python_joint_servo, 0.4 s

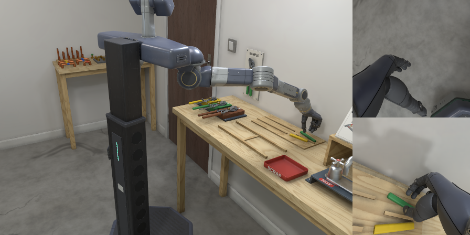R joints 49 87 -124 41 99 -32 24, 645 -525 900, 0 0 -100, 90 -44 0, 23, tips 15 28 125, 24 66 126, 6 66 125, -10 40 66, -22 39 59. L joints 90 12 -5 31 2 -34 -7, 107 468 496, -9 -47 -88, -15 -87 48, 96, tips 15 12 123, 21 -106 124, 4 -106 125, -13 -107 122, -28 -104 102. Torso joints 617. Base. Camera -832 -1101 1612, 62 66 -41, 73 -68 0
right.servo_j([0.849, 1.525, -2.159, 0.708, 1.736, -0.553, 0.427])
right.gripper.move(0.023)
right.move_thumb(0.015, 0.028, 0.125)
right.move_index(0.024, 0.066, 0.126)
right.move_middle(0.006, 0.066, 0.125)
right.move_ring(-0.010, 0.040, 0.066)
right.move_little(-0.022, 0.039, 0.059)
left.servo_j([1.572, 0.207, -0.091, 0.539, 0.042, -0.598, -0.117])
left.gripper.move(0.096)
left.move_thumb(0.015, 0.012, 0.123)
left.move_index(0.021, -0.106, 0.124)
left.move_middle(0.004, -0.106, 0.125)
left.move_ring(-0.013, -0.107, 0.122)
left.move_little(-0.028, -0.104, 0.102)
torso.move(0.617)
base.move(0.000, 0.000, 0.000)

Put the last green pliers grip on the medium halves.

right.servo_j([0.830, 1.451, -2.129, 0.658, 1.669, -0.522, 0.451])
right.move_index(0.024, 0.066, 0.125)
right.move_middle(0.006, 0.065, 0.125)
right.move_ring(-0.011, 0.040, 0.066)
left.servo_j([1.574, 0.200, -0.091, 0.555, 0.040, -0.608, -0.117])
torso.move(0.615)
